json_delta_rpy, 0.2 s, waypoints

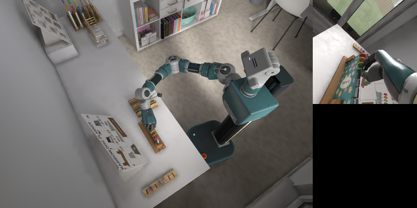R 556 -79 918, 18 25 -95, -11 97 23, 6, tips 14 36 124, 23 56 126, 6 57 126, -10 43 56, -22 41 51. Base. Camera 633 310 1990, -13 -44 -89, -95 32 -1

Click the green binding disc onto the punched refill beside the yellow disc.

{"arm": {"position": {"x": 0.1, "y": 0.2, "z": 0.8}, "rotation": {"roll": 0.0, "pitch": 0.1, "yaw": 0.0}, "grip": 0.09, "thumb": {"thumb_x": 0.0, "thumb_y": -1.0, "thumb_z": 0.0}, "index": {"index_x": 0.3, "index_y": 1.3, "index_z": 0.0}, "middle": {"middle_x": -0.2, "middle_y": 2.2, "middle_z": 0.0}, "ring": {"ring_x": -0.4, "ring_y": -0.4, "ring_z": -0.5}, "little": {"little_x": 0.8, "little_y": -1.0, "little_z": 0.7}}, "base": {"forward": 0.0, "left": -0.5, "turn_left": 0.0}}
